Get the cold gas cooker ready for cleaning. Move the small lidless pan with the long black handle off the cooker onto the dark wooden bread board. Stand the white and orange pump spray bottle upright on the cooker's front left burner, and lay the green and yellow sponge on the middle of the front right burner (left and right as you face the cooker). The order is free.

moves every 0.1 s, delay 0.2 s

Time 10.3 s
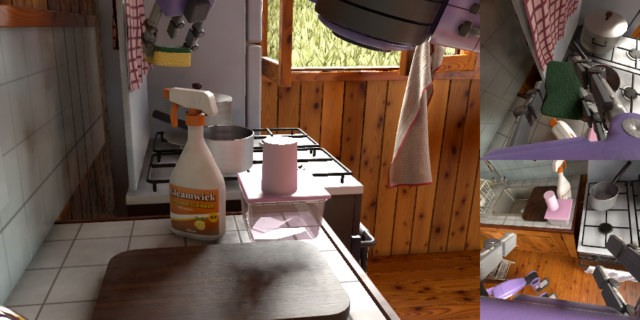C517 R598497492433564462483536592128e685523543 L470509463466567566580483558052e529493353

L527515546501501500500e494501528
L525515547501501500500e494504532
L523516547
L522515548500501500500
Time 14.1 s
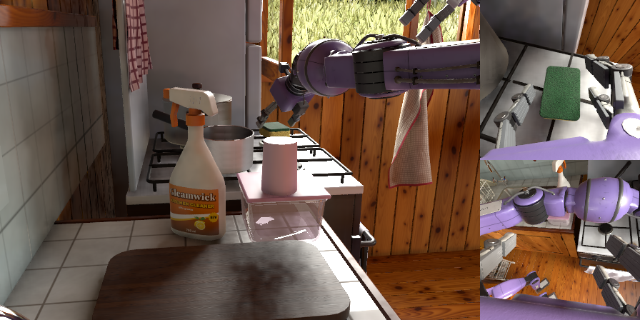C517 R598497492433564462483536592128e685523543 L525563574471567568584483552088e559517448

L492468458500496500500
L491471455500495500500
L492473454500494501500e470481458
L491476453500494501500e475480461
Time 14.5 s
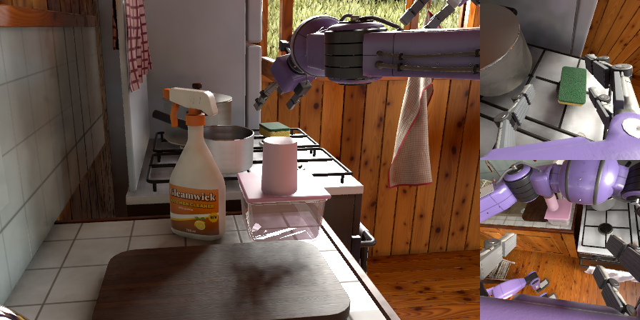C517 R598497492433564462483536592128e685523543 L522548558466566567581484557088e542509431

L490478452499493501500
L490477451500493501500
L491481450500493501497
L490480450499492501497
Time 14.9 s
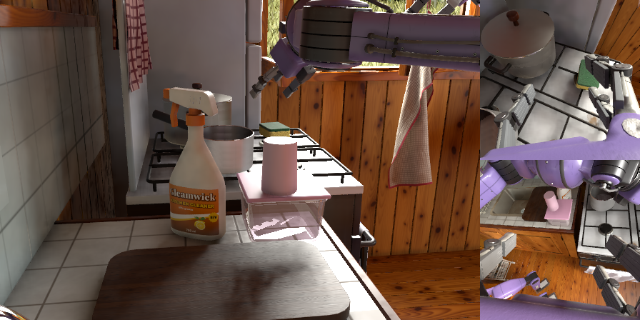C517 R598497492433564462483536592128e685523543 L518537538457564564575485565088e532502412

L490480451499492501500
L491479451499492502500e493483464
L490479450499492502500
L490479450499491501500
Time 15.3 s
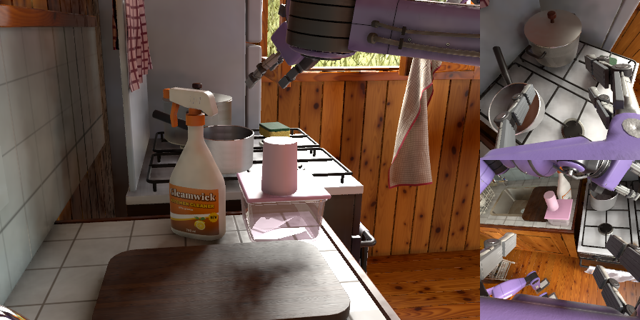C517 R598497492433564462483536592128e685523543 L514528516449563559567487573088e527496395

L490480451499491501500
L490479451499492501500
L490479451499492501497e503485464
L490479450499492502500e505485463
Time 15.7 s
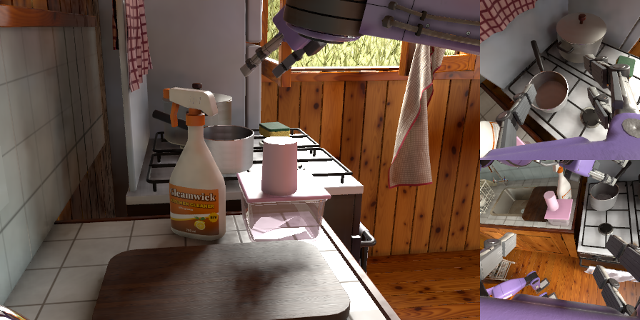C517 R598497492433564462483536592128e685523543 L510519494440562552558489581085e526491379

L491479450499492502500e506488462
L490479450499492501500e508488461
L489481450499492501500
L487484450499493501500
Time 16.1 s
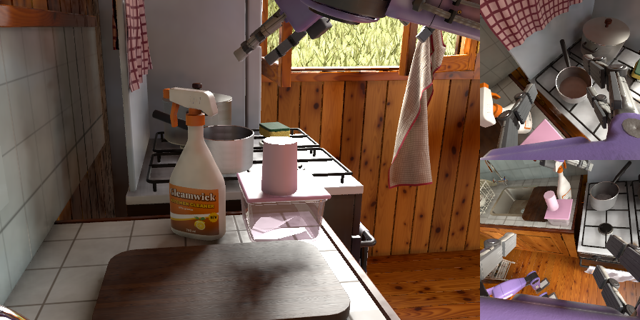C517 R598497492433564462483536592128e685523543 L506510472433560544549491587082e529485361

L485489450499494501497
L481497450499494501497
L479506453499495501500
L478514463500496501500
